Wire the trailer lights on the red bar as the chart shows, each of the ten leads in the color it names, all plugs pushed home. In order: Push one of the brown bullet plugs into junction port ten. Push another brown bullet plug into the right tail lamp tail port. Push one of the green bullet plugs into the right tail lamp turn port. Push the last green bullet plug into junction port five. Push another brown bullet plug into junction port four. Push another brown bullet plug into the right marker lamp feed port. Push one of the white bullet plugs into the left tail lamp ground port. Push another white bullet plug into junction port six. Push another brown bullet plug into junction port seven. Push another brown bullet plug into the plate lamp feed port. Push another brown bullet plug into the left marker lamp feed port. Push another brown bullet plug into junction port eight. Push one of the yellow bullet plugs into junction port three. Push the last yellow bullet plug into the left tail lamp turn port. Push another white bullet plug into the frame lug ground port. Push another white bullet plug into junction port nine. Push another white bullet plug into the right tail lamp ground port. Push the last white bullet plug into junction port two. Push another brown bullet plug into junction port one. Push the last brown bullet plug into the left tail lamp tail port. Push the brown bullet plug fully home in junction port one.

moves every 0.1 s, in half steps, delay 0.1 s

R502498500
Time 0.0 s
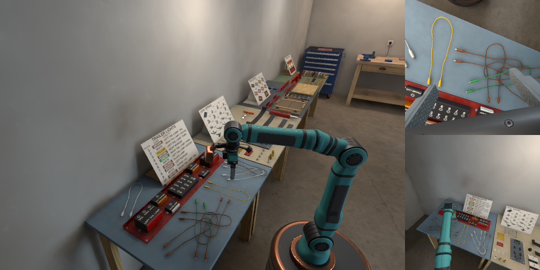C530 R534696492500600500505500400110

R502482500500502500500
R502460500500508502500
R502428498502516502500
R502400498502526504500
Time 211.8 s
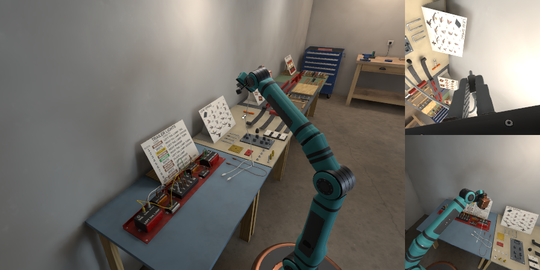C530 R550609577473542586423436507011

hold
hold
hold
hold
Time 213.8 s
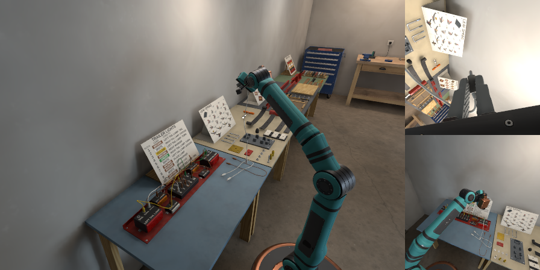C530 R550609577473542586423436507011

hold
hold
hold
hold
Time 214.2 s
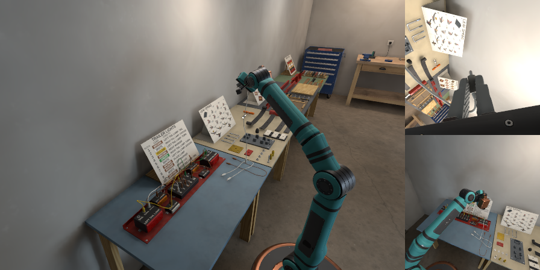C530 R550609577473542586423436507011

hold
hold
hold
hold
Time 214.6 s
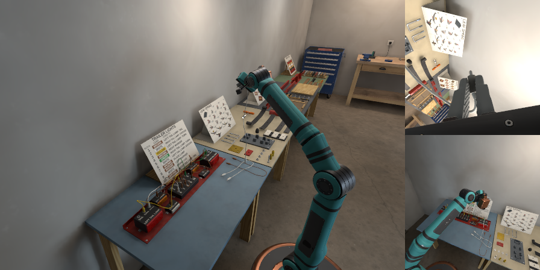C530 R550609577473542586423436507011

hold
hold
hold
hold
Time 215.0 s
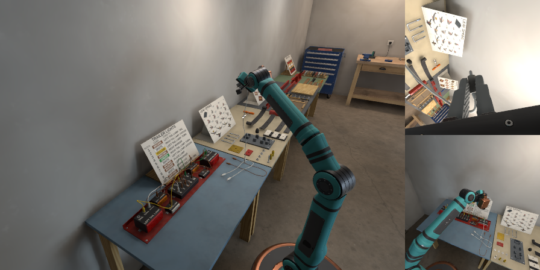C530 R550609577473542586423436507011

hold
hold
hold
hold
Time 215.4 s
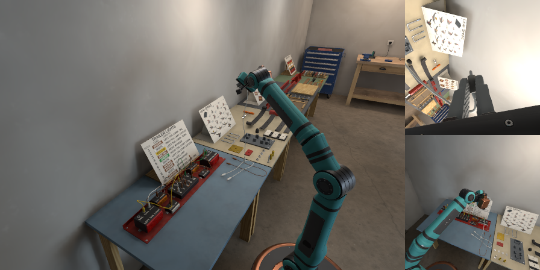C530 R550609577473542586423436507011

hold
hold
hold
hold
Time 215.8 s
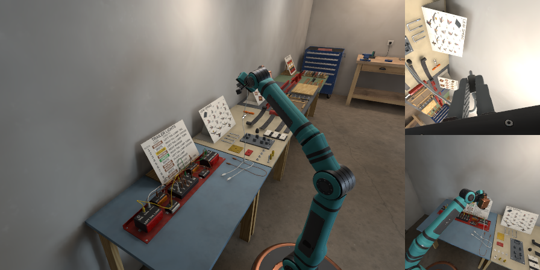C530 R550609577473542586423436507011

hold
hold
hold
hold
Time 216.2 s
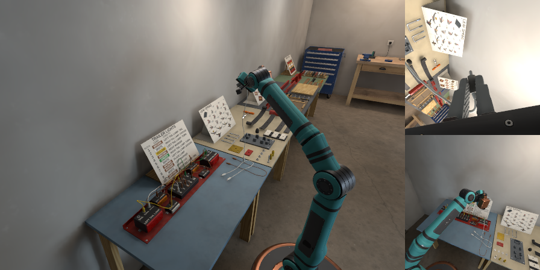C530 R550609577473542586423436507011

hold
hold
hold
hold
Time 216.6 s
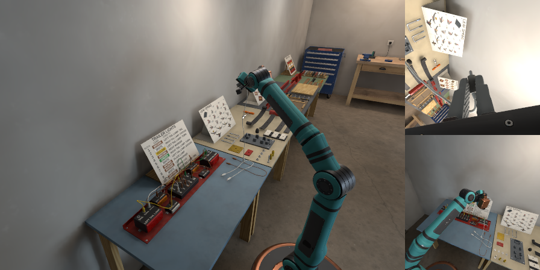C530 R550609577473542586423436507011

hold
hold
hold
hold
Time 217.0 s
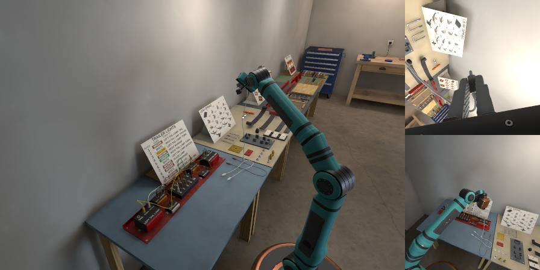C530 R550609577473542586423436507011

hold
hold
R493496459500496500500
R483498423500492500500
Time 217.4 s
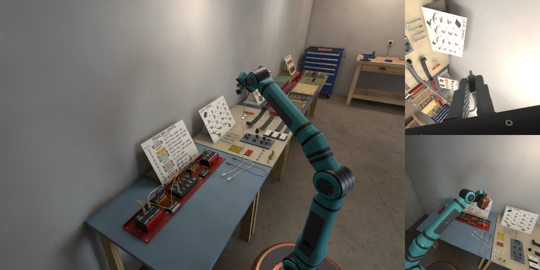C530 R550609577473542586423436507011

R476496393500488500500
R474498389500488500500
R473502391499488502500
R472504392500488500500
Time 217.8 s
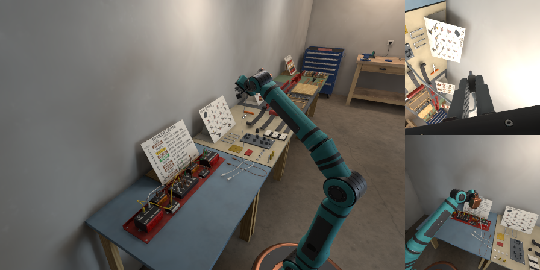C530 R545609560468542585423436502011

R473504391499488502500
R474504393498488499500
R473506393498488499500
R473506391498486499500
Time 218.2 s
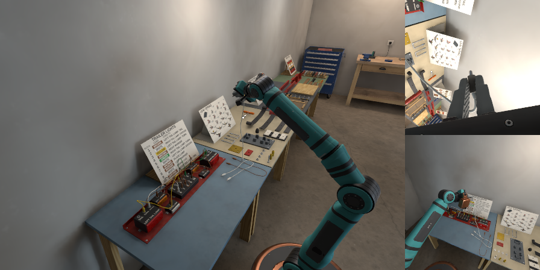C530 R540610540462542582423436497011

R472508392499486502500
R473508393499488502500
R473510393499488502500
R472510393498488499500
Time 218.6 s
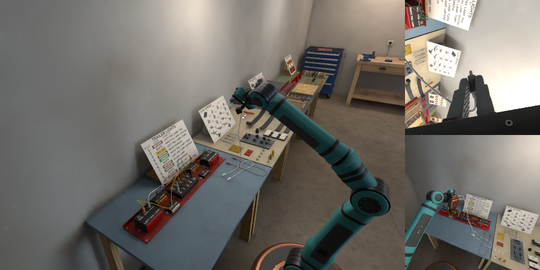C530 R535611521456542580424436492011

R472512394498486499500
R472512392500486500500
R473514393499488502500
R472516393499488502500
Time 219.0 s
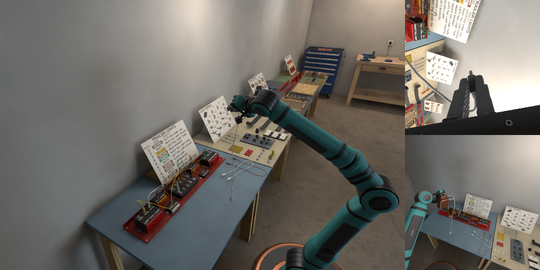C530 R530614502451542576424436486011

R473516394497488500500
R470518393499486499500
R471518393499486499500
R470520393500488500500
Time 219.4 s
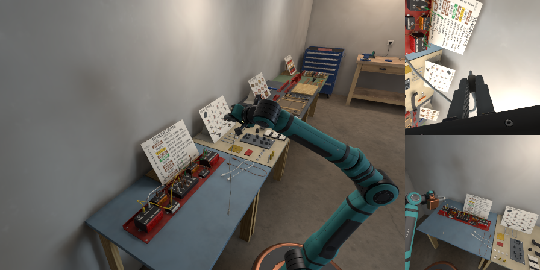C530 R525617483446542573426436481011

R471522394500488500500
R471522392499488499500
R471518393497486500500
R472518404497488500500
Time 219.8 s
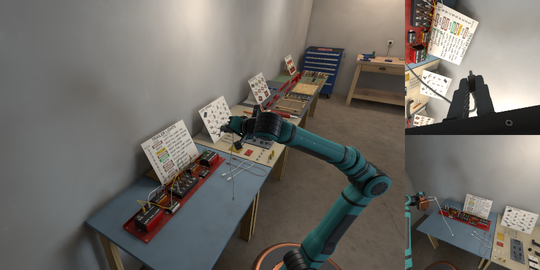C530 R520621464441542569427436476011

R473532460499490498500
R476554525500494497500
R479574582502496493500
R482584606503498490500
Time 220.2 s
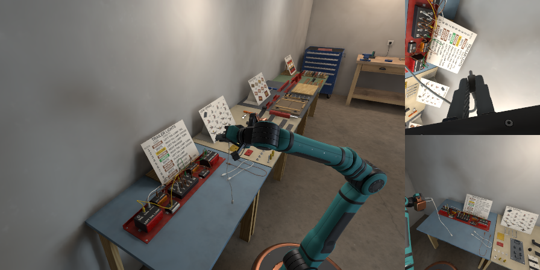C530 R514628459438543565428437472011

R481590615504496486500
R479592616505496483500
R479594616505496483500
R477594617505496481500
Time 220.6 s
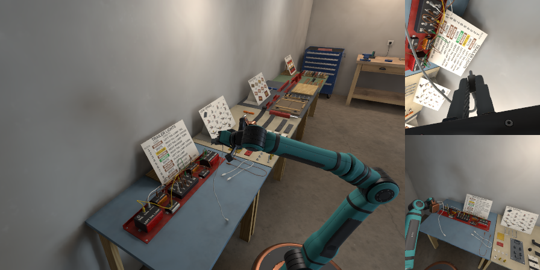C530 R510644479439546565424444469011

R480594617505494481500
R483596618507494479500
R486600615507494479500
R492602613506494478500
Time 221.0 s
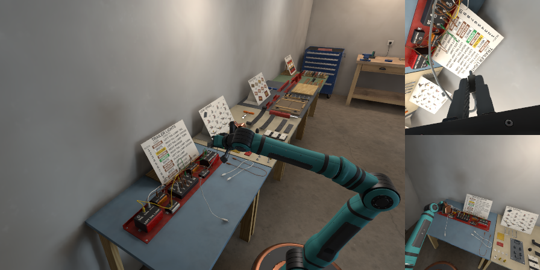C530 R506661499443551564419454464011

R497606609505492478500
R500608607505492478500
R506610605505490478500
R508612603505490478500
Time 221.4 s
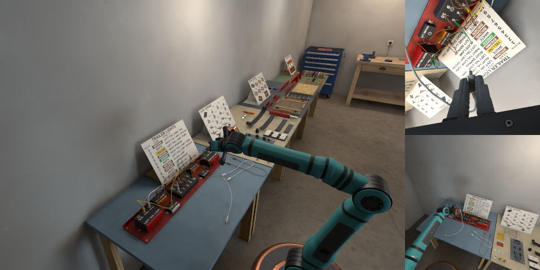C530 R505680518446557562416467458011

R509614602505490478500
R509612599506492478500
R508614598504492479500
R509616595504492479500
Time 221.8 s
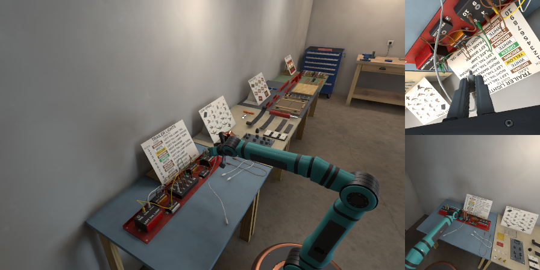C530 R506700536451562561415479452011

R509622585502490480500
R508628571503490482500
R501634553503492485500
R490636539503492485500
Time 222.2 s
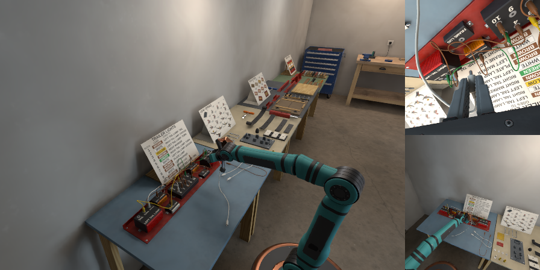C530 R507723551455567559416490446011

R477624539503494487500
R469606544501494489500
R465578549
R467554548501498494500
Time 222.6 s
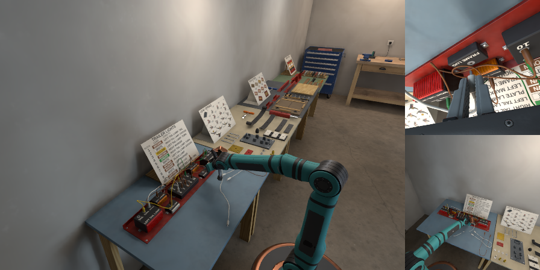C530 R503745559458570558418497443011

R472526541
R477510532
R485498520501500502500
hold
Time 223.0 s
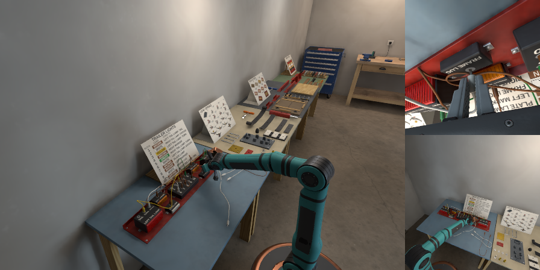C530 R497750566459570558418499443011

hold
hold
hold
R503500500
R503502500
